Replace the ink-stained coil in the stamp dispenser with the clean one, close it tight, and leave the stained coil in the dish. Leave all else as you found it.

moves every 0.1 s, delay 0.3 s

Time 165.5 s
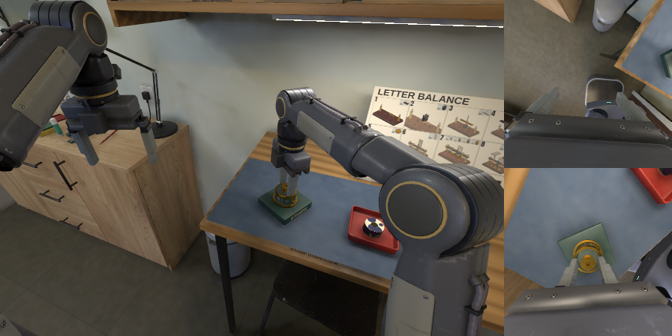C537 R521603365500600500546500411038e550545293 L433566344500600500600500502110e426540273

R501499499500441500500
R501499499500440500500
R500499499500441500500e511505507
R500500499500441500500
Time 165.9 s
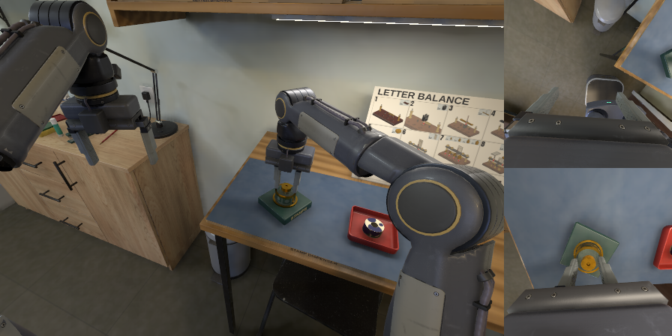C537 R521603365500600500597500475038e554546294 L433566344500600500600500502110e426540273

R501500499500440500500
R500500499500440500500
R500499499500441500500
R500499499500441500500
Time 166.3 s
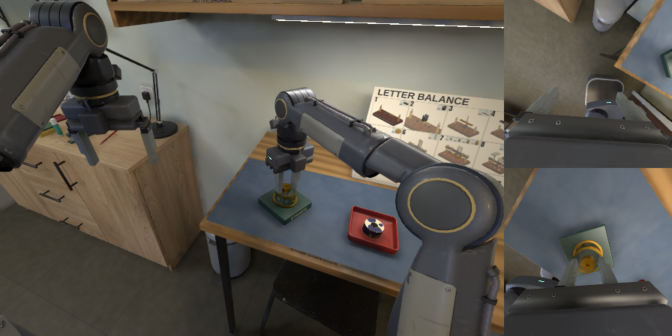C537 R522604365500600500584500554038e558548296 L433566344500600500600500502110e426540273

R501499499500441500500
R501499499500441500500
R500499499500440500500
R500500500500441500500
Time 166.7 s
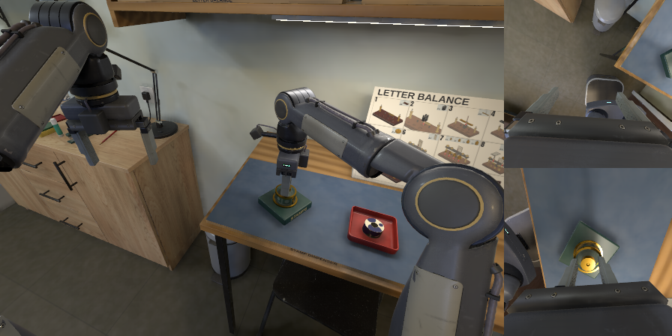C537 R521603365500600500516500599038e561550298 L433566344500600500600500502110e426540273

R500500499500441500500
R500500499500440500500
R500499499500442501500
R500499499500450501500
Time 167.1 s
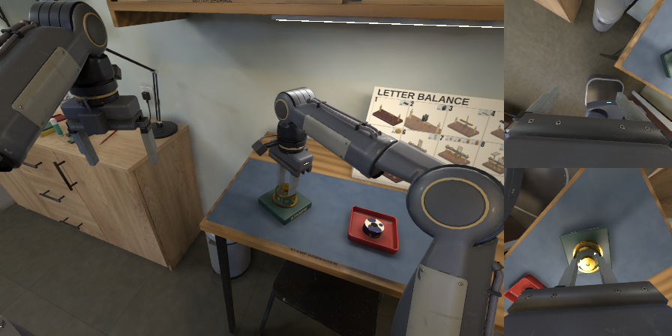C537 R521604366501600500429500571038e564552300 L433566344500600500600500502110e426540273

R501499499500462500500
R500499499500479500500
R500500499500491500500
hold
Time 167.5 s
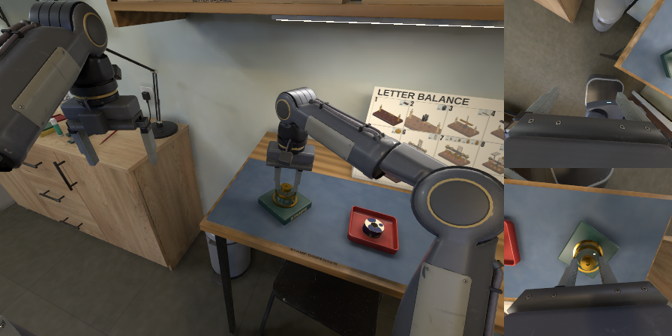C537 R522603365500600500400500509038e567554302 L433566344500600500600500502110e426540273

R500499499501500500481
Re502503502
hold
R501500499
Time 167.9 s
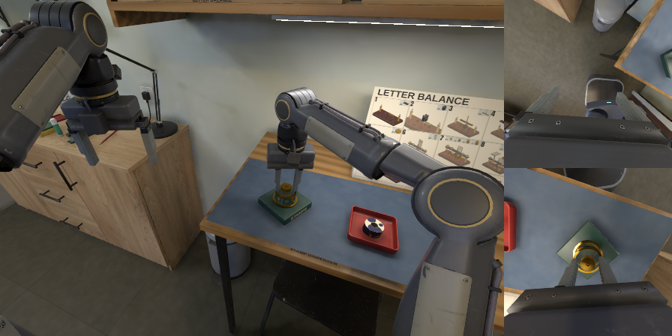C537 R521604365500600500400500501038e567555302 L433566344500600500600500502110e426540273

hold
hold
hold
hold
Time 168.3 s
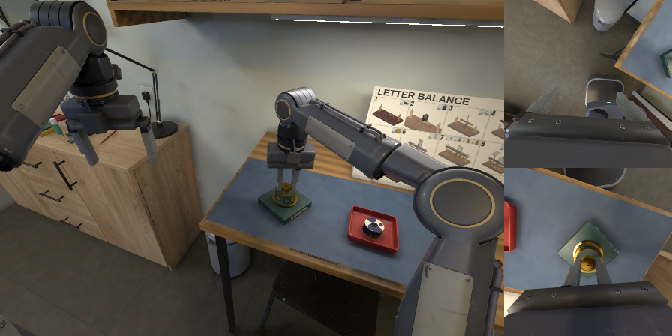C537 R521603366500600500400500501025e567555303 L433566344500600500600500502110e426540273

R500499499500513500500
R500499499500528500500
R500499499500543500500
R500499499500554500500
R500500499500558500500
R500500499500559500500
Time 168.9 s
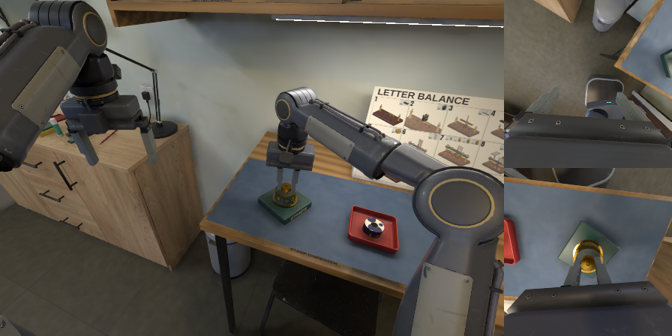C537 R521603366500600500404500527025e567554302 L433566344500600500600500502110e426540273

R500499499500559500500
R500499499500559500500
R500499499500559500500
R500499499500560500500
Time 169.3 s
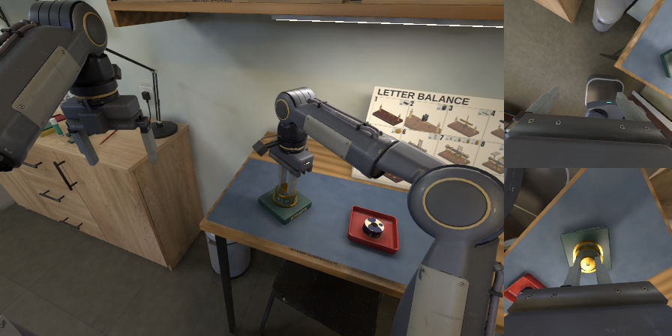C537 R522603366500600500453500588025e564552300 L433566344500600500600500502110e426540273

R500500499500559500500
R500500499500560500500
R500499499500560500500
R500499499500559500500
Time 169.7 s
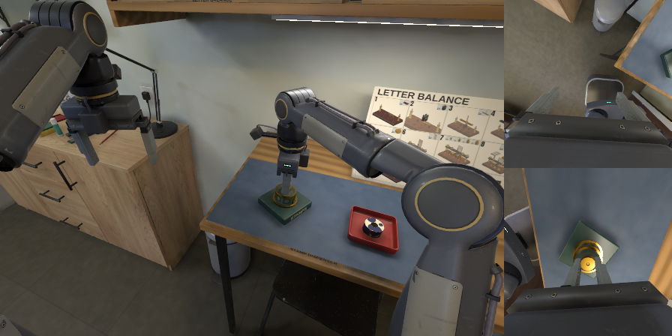C537 R522603365500600500534500594025e561549298 L433566344500600500600500502110e426540273

R500499499500559500500
R500499499500559500500
R500500499500559500500e494498498
R500500499500560500500
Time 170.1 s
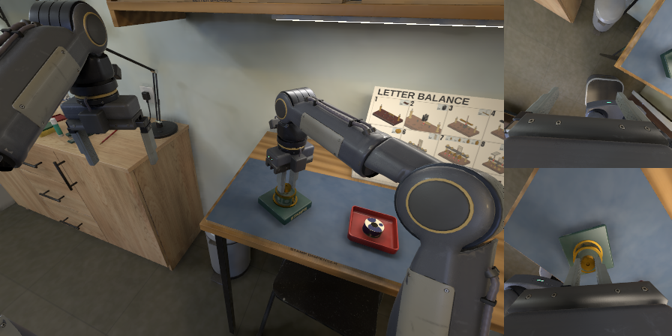C537 R522603365500600500596500527025e556547295 L433566344500600500600500502110e426540273

R500500499500560500500
R500499499500560500500
R500499499500560500500
R500499499500557500500
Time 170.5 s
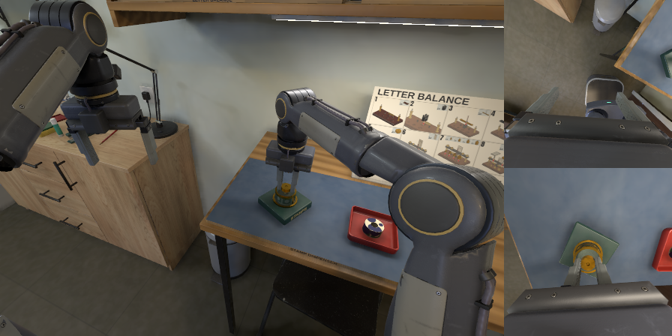C537 R521603365500600499590500457025e554546294 L433566344500600500600500502110e426540273

R500499499500549500500
R500499499500539500500
R500499499500528500500
R500499499500521500500
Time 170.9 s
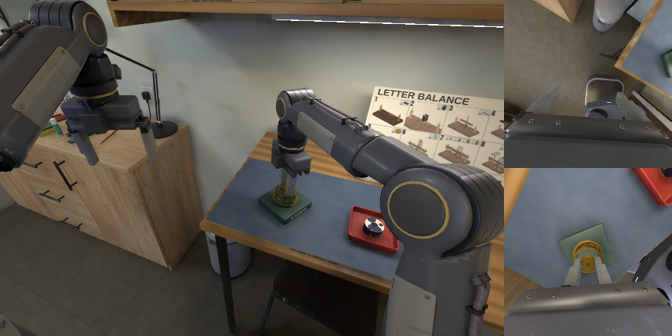C537 R521603365500600500530500405025e551545293 L433566344500600500600500502110e426540273

R500499499500518500500
R500499499500517500500
R500499499500516500500
R500499499500517500500
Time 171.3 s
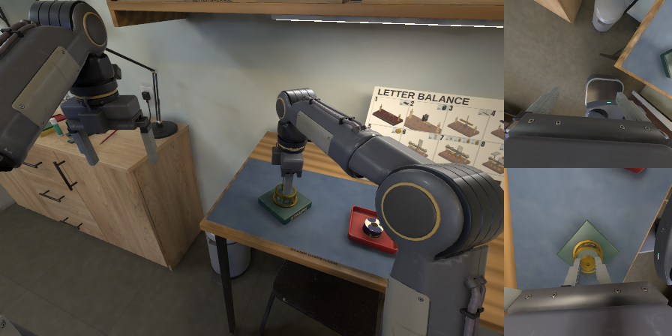C537 R521604365500600500492500400025e549544292 L433566344500600500600500502110e426540273

R500499499500517500500
R500499499500516500500
R500499499500513500500
R500499499500497500500
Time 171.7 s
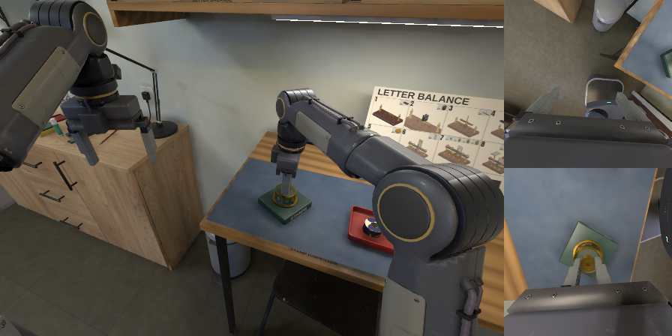C537 R521604365500600500468500405025e547544291 L433566344500600500600500502110e426540273

hold
hold
hold
hold
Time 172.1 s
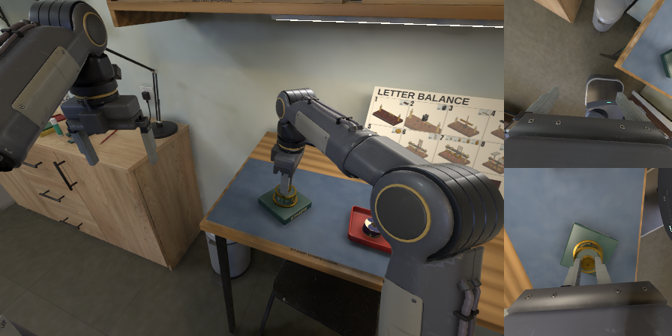C537 R521604366500600500462500407026e547544291 L433566344500600500600500502110e426540273

R501499499500499500521
hold
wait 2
R500500499
hold
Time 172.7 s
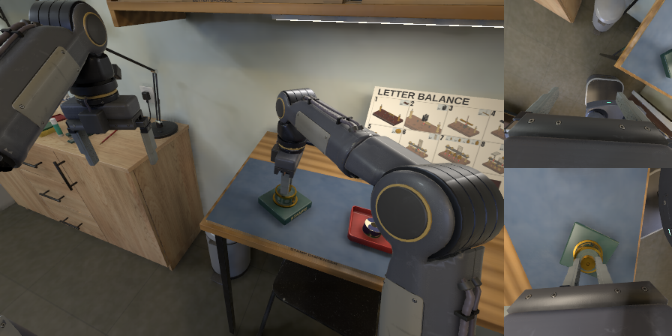C537 R522603366500600500463500407035e547544291 L433566344500600500600500502110e426540273

R500498499
R500493499
R500487499
R501480499
R501474498500499500534
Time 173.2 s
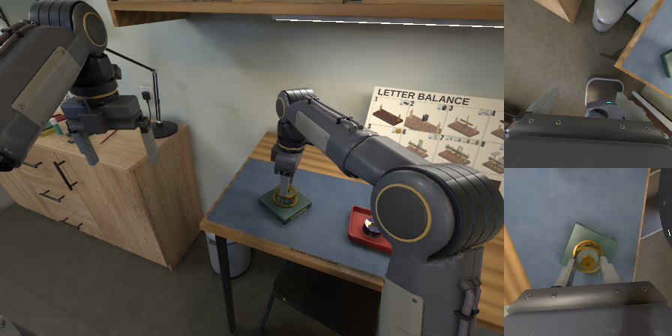C537 R521603366500600500463500407046e547544291 L433566344500600500600500502110e426540273

R501469495500497500500
R502468489500495500500
R505468481500491500500
R507472474500488500500
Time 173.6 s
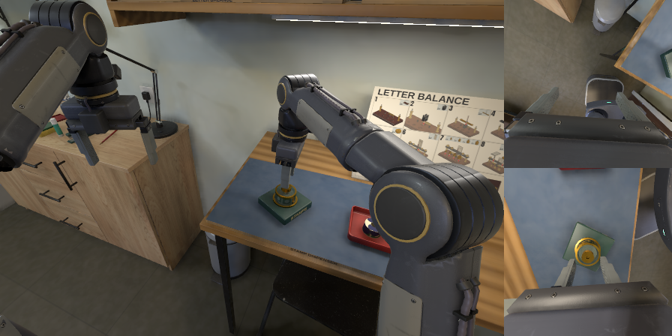C537 R522595365500600500464500407046e546544291 L433566344500600500600500502110e426540273

R507481469500485500500
R507490468500485500500
R507496468500485500500
R506499473500487500500
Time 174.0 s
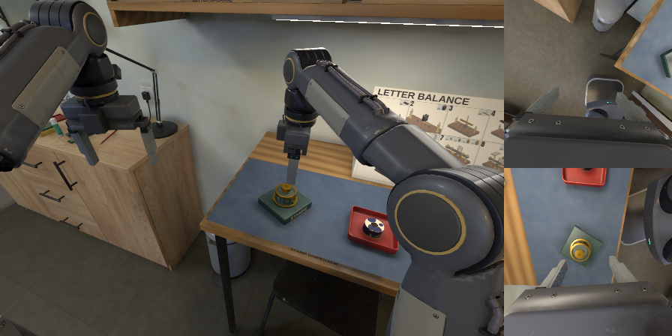C537 R523582357500600500477500403080e549541286 L433566344500600500600500502110e426540273

R505499479500490500500
R503499488500494500500
R501499494
hold
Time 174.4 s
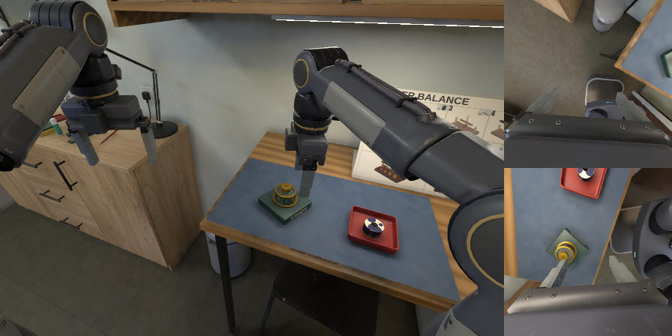C537 R526581346500600500498500400080e556537276 L433566344500600500600500502110e426540273

hold
hold
R501500499
hold
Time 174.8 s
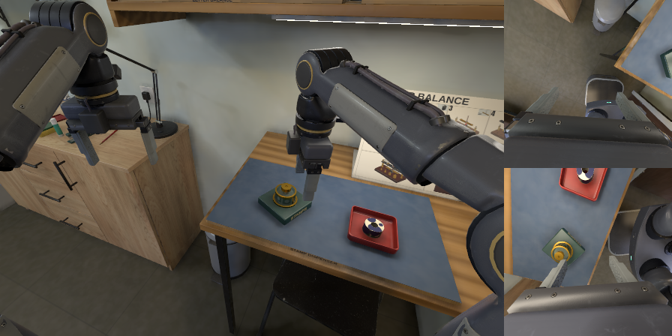C537 R526581344500600500501500400080e558537273 L433566344500600500600500502110e426540273

hold
hold
hold
hold
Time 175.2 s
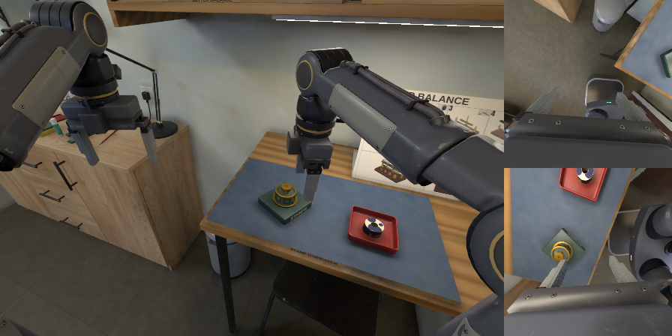C537 R526581344500600500501500400080e558537273 L433566344500600500600500502110e426540273

hold
hold
hold
hold
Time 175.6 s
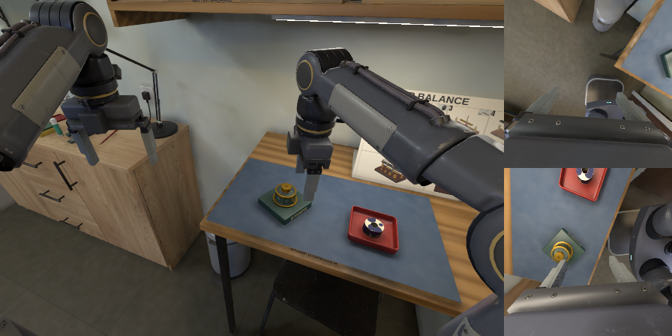C537 R526581344500600500501500400080e558537273 L433566344500600500600500502110e426540273

done
